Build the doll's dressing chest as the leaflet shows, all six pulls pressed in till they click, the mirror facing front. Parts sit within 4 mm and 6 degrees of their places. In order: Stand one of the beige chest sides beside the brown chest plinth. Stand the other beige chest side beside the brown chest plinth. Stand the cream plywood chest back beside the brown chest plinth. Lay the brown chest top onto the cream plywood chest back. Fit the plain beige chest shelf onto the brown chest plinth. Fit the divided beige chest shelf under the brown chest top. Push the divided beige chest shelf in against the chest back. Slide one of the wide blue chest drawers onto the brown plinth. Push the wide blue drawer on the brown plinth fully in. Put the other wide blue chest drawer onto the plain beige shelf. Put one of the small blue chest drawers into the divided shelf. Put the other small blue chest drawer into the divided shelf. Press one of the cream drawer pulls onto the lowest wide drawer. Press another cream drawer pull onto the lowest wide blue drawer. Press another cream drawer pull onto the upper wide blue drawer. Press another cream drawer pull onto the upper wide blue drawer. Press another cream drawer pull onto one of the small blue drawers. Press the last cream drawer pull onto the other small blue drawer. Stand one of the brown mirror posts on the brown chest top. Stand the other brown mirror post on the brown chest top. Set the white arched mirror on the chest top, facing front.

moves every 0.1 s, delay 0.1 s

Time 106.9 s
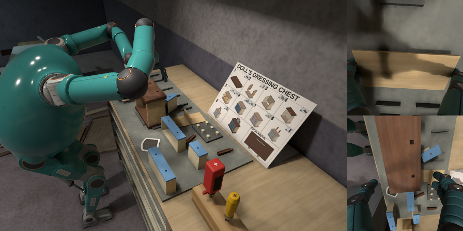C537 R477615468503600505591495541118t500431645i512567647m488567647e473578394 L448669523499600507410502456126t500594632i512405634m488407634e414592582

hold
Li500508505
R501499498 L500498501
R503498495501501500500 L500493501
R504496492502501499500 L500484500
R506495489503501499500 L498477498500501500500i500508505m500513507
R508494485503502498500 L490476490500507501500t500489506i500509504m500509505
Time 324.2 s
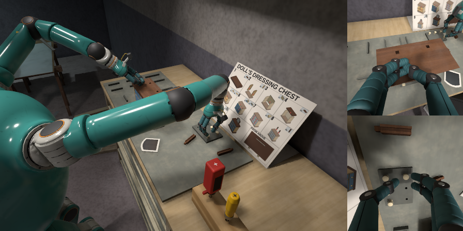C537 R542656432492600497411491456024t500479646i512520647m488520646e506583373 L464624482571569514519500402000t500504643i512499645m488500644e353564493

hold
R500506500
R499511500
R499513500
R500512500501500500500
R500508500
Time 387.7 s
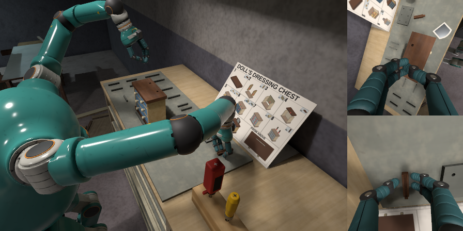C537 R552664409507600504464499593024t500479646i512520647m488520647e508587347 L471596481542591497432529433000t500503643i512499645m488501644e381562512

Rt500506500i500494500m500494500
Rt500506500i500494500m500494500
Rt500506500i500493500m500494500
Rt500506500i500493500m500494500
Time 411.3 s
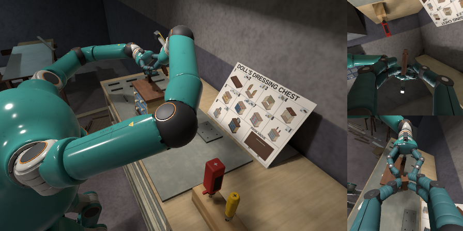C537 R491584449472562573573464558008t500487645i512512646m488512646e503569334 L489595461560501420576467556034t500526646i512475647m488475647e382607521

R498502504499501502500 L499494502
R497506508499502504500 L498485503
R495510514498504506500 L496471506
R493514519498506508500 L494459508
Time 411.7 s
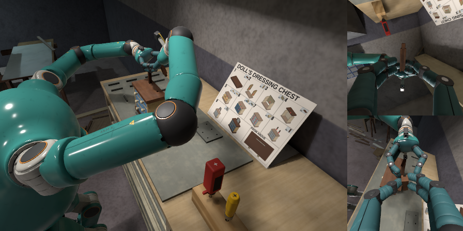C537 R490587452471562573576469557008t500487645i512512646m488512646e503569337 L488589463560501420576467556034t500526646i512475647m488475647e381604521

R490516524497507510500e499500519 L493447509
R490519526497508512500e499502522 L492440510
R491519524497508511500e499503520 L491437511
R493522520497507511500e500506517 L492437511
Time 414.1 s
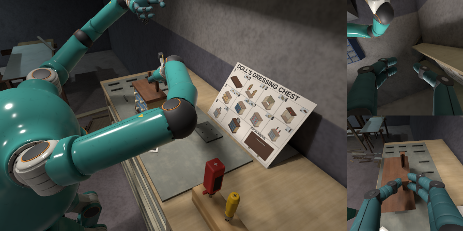C537 R484612467468560574591499540008t500487645i512512646m488512646e505577350 L489540461560501420576468557034t500526646i512475647m488475647e394584517

R500505500
R500506500
R500506500
R500504500
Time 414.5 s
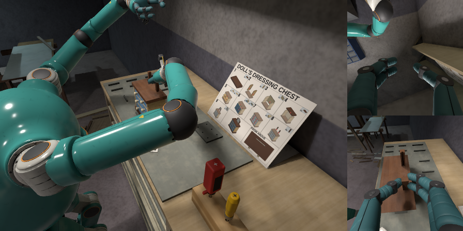C537 R485614467468560574591499540008t500487645i512512646m488512646e505578350 L489540461560501420576468557034t500526646i512475647m488475647e394584517

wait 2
Rt500509496i500493497m500492497
Rt500499500i500499500m500499500
Rt500498500i500502500m500501500
Rt500498500i500503500m500503500
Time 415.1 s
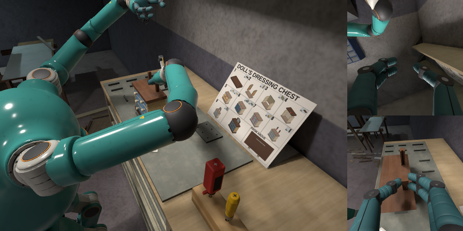C537 R485614467468560574591499540011t500485645i512513647m488513647e505579350 L489540461560501420576468557034t500526646i512475647m488475647e394584517

Rt500497500i500504500m500504500
Rt500492500i500508500m500509500
Rt500491500i500510500m500510500
hold
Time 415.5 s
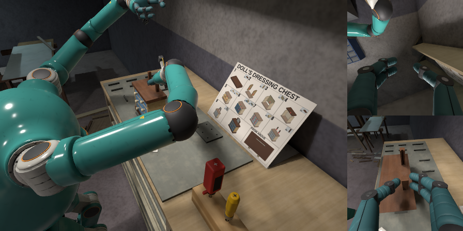C537 R485615467468560574591499540025t500478645i512520647m488521647e505579350 L489540461560501420576468557034t500526646i512475647m488475647e394584517

Rt500496500
hold
R500496500
R500490499e498493500
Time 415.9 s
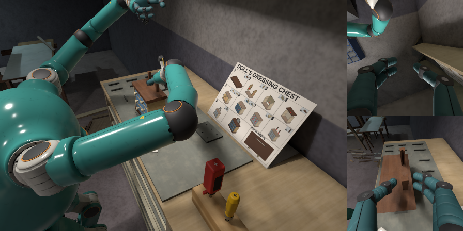C537 R485614467468560574591499540034t500474645i512525647m488525647e505578350 L489540461560501420576468557034t500526646i512475647m488475647e394584517

R500487494499498497500t500492500i500508500m500508500e497489498
R499488486496495493500t500487500i500513500m500513500e496485492
R497498475493491488500t500493500i500507500m500507500
R494512466491487483500t500489500i500511500m500511500
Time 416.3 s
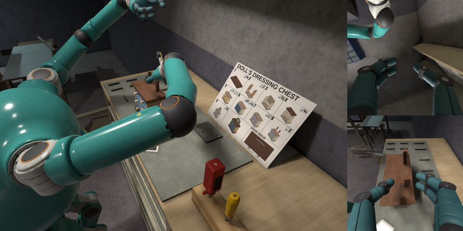C537 R484610461469567568588493547053t500465645i512534647m488534647e504573347 L489540461560501420576468557034t500526646i512475647m488475647e394584517

R492526458488483479500m500508500
R491531454486480477500
R491532452485478477500e495487490
R491532453484477479500e495488494
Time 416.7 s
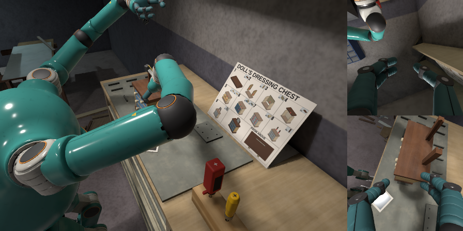C537 R481623441478586546566478572067t500457645i512541647m488541647e503568341 L489540461560501420576468557034t500526646i512475647m488475647e395584517

R491534457483476481500e496492502
R493538464482476483500
R495543473482476485500
R496545483483478487500
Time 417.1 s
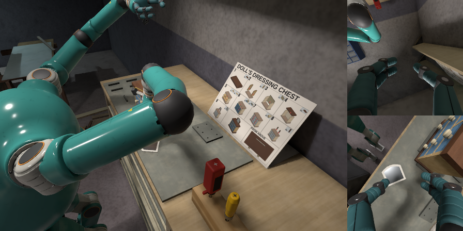C537 R478640425492598517531486594067t500457645i512541647m488542647e502567344 L489540461560501420576468557034t500526646i512475647m488475647e395584517

R497542490486482491500e498508532
R498536494490487494500
R499528497495493496500
R499522499
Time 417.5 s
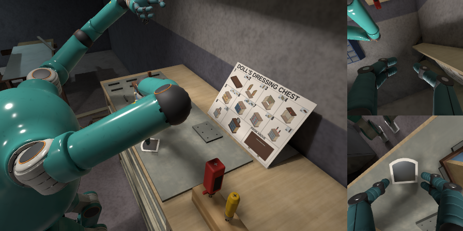C537 R477656421500600501510499599067t500457645i512541647m488542647e502571355 L489540462560501420576468557034t500526646i512475647m488475647e394584517

R500513500500499500500
hold
R500501500
hold
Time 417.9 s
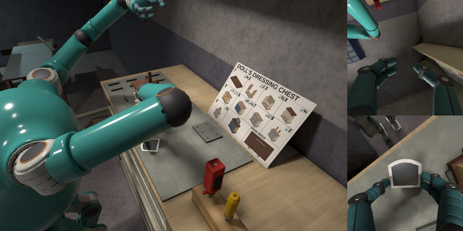C537 R477659421500600501509499600067t500457645i512541647m488542647e502573356 L489540461560501420576468557034t500526646i512475647m488475647e394584517

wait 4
R500504500
R500509500
R499512500
R500510500500501500500
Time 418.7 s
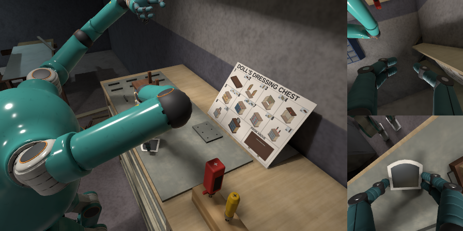C537 R477662421500600501509499600067t500457645i512541647m488542647e502575357 L489540461560501420576468557034t500526646i512475647m488475647e394584517

R500506500
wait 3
R500501500
R500502500
hold
R500503500i500501500
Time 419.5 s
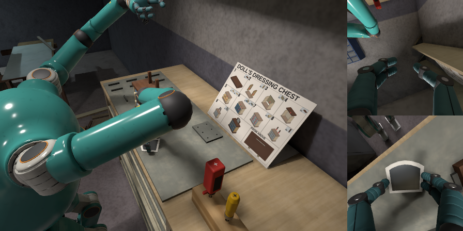C537 R477664422500600501510499599068t500457645i512541646m488541647e503576357 L489540461560501420576468557034t500526646i512475647m488475647e394584517

hold
R500502500
Rm500501500
hold
hold
Rt500505500i500495500m500495500
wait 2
Rt500505500i500499500m500499500
Rt500505500
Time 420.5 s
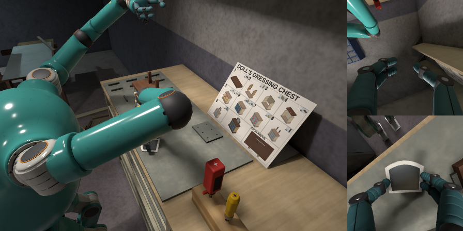C537 R477664422500600501510499599062t500461645i512540646m488540647e503576357 L489540461560501420576468557034t500526646i512475647m488475647e394584517

Rt500505500
Rt500505500
Rt500505500
Rt500502500
Rt500506499i500495500m500495500
Rt500510498i500491499m500491499
Rt500512498i500490499m500490499
R500501499
R500497499
R500493500500499500500
R502490501500498500500
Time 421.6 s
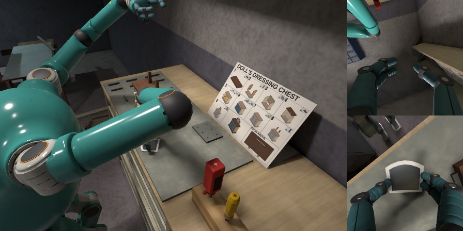C537 R477663421500600501510499600060t500463645i512541646m488540647e503576357 L489540461560501420576468557034t500526646i512475647m488475647e394584517

R508492501500495500500
R518496502500490500500
R525500503499486500500
R528501503500484500500
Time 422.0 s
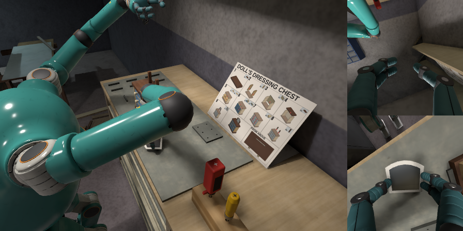C537 R484661422500600500496500600060t500463645i512540646m488540647e504577355 L489540461560501420576468557034t500526646i512475647m488475647e394584517

R528500503500483500500
R528500503500482500500
R528500504500482500500e502506499
R529501503500483500500e502506499
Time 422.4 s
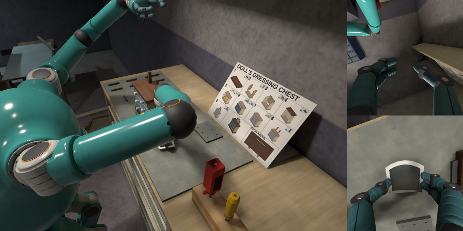C537 R496661424499600501471499596060t500463645i512540646m488540647e505580353 L489540461560501420576468557034t500526646i512475647m488475647e394584517

R529500504500483499500e502507500
R529500504500482499500e502508501
R528500503500482500500e502507501
R528500503500483500500
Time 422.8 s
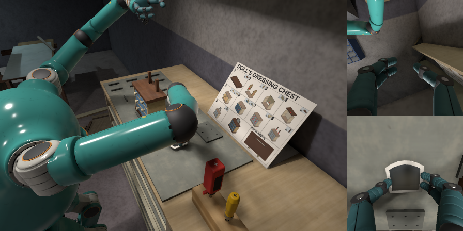C537 R508661425499600501447499585060t500463645i512540646m488540647e506584353 L489540461560501420576468557034t500526646i512475647m488475647e394584517

R528500503500483500500
R528500504500482500500
R528500504501482499500
R528500503501483499500
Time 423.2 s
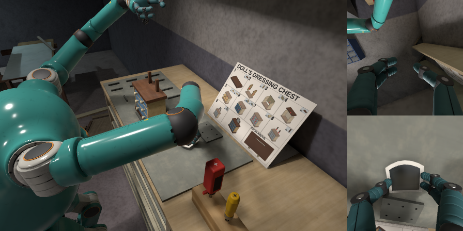C537 R520660427498600501427498568060t500463645i512540646m488540647e506588355 L489540461560501420576468557034t500526646i512475647m488475647e395584517

R529501503500483500500
R529500504500482500500
R528500504500482499500e497507514
R528500503500483499500e496506516
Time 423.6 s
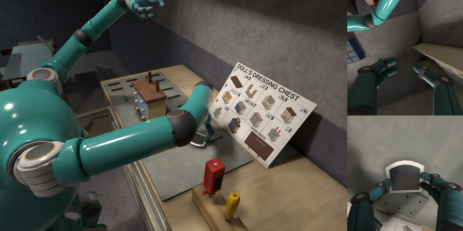C537 R533661428498600501412498547060t500463645i512540646m488540647e506592359 L489540461560501420576468557034t500526646i512475647m488475647e395584517

R524501503500485500500
R516504501500490500500
R509504501500495499500
R503502500500498499500
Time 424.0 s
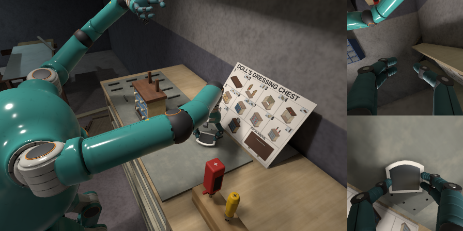C537 R540661429498600501406497533060t500463645i512541646m488540647e504595365 L489540461560501420576468557034t500526646i512475647m488475647e395584517

R501502500
hold
hold
R500500500
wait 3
Rt500511498i500491499m500491499
Rt500502500i500498500m500498500
Rt500488501i500509501m500509501
Rt500480500i500515500m500515500
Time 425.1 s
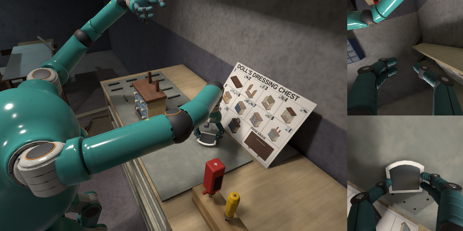C537 R540661429498600501405498532061t500463645i512541646m488540647e504595365 L489540461560501420576468557034t500526646i512475647m488475647e395584517

Rt500478500i500515500m500515500
Rt500486499
Rt500496499
hold
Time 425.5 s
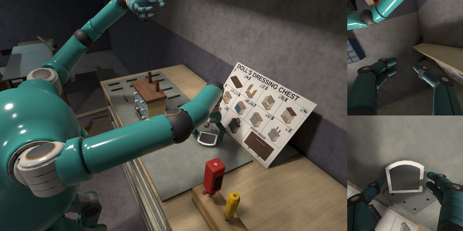C537 R540661429498600501405498532097t500441646i512556647m488555647e504595365 L489540461560501420576468557034t500526646i512475647m488475647e395584517

hold
Rt500501500
R500499500
R500496500
R500493500
R500492500500499499500
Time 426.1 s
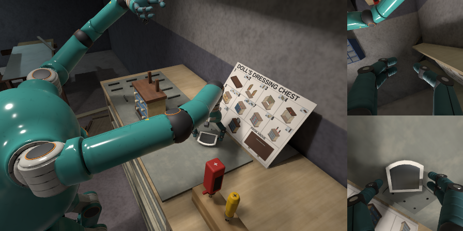C537 R540660429498600501405498532096t500443645i512556647m488556647e504594364 L489540461560501420576468557034t500526646i512475647m488475647e395584517

R501493500
R501496500
hold
hold
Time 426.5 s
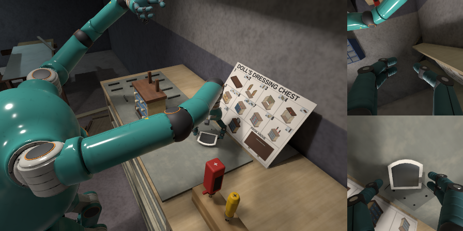C537 R541658429499600501405499531096t500443645i512556647m488556647e504593364 L489540461560501420576468557034t500526646i512475647m488475647e395584517

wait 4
R500506499
R499512499500501501500
R499515499
R500513499
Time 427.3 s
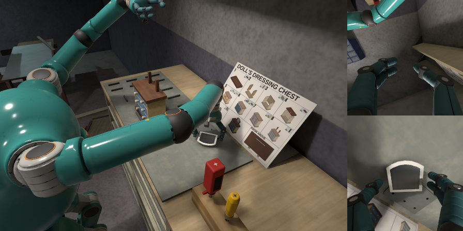C537 R540662429498600501405498532096t500443645i512556647m488556647e505595364 L489540461560501420576468557034t500526646i512475647m488475647e395584517

R500508500
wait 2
Rt500504500i500496500m500497500
Rt500505500m500496500
Ri500496500m500496500
Rt500503500i500495500m500496500
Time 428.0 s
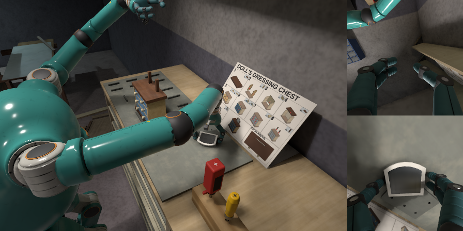C537 R540664429498600501405498532087t500448645i512552647m488552647e505597364 L489540461560501420576468557034t500526646i512475647m488475647e395584517

Ri500495500m500496500
Rt500502500i500495500m500496500
Rt500503500i500495500m500495500
Rt500503500i500495500m500495500
Rt500503500i500495500m500495500
Rt500500501i500499500m500499500
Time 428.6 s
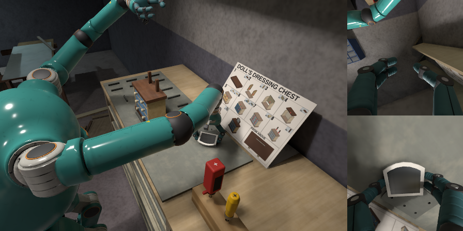C537 R540664429498600501405498532080t500449645i512546647m488546647e505597364 L489540461560501420576468557034t500526646i512475647m488475647e395584517

Rt500505501i500497500m500497500
Rt500510500i500494500m500494500
Rt500513500i500492500m500492500
Ri500491500
Rt500512499i500489499m500490499
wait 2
R500498500i500491500m500491500
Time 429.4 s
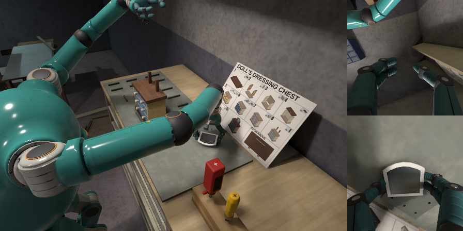C537 R540664429498600501405498532077t500451645i512545646m488545646e505597364 L489540461560501420576468557034t500526646i512475647m488475647e395584517

R500494500
R500485500
R500479500
R500479500
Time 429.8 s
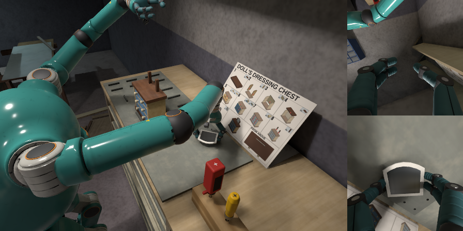C537 R540658429498600501405498532078t500451645i512545647m488546647e505594364 L489540461560501420576468557034t500526646i512475647m488475647e395584517

R500484500
R500491500
hold
hold
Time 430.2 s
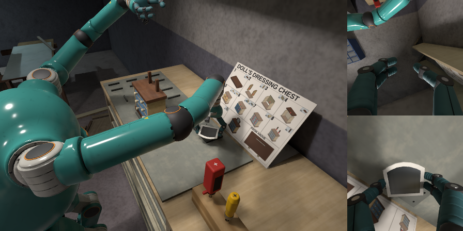C537 R540654429498600501405498532078t500451645i512545647m488546647e504592364 L489540461560501420576468557034t500526646i512475647m488475647e395584517

hold
hold
R493496497500504501500e501493492 L500503499502500499500t500499500i500501500
R485492494501510501500e504487483 L501506499504500497500t500496499i500504499m500503499
R473486489503518502500e506480468 L501511499507499495500t500498500i500502500m500502500
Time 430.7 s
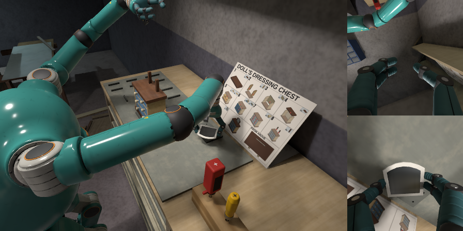C537 R537652428498600502408497539078t500451645i512545647m488546647e505589360 L490542461560502420575465556032t500525645i512476647m488476646e394584517

R461481483505525503500 L501516498511499493500t500495499i500504499m500504499
R451475478505532505500 L501521497514499491500t500500501i500499500m500500501
R445471477506536506500e499473450 L502525497516498490500t500501500i500499500
R441471476506538507500e495474452 L502528498518498489500
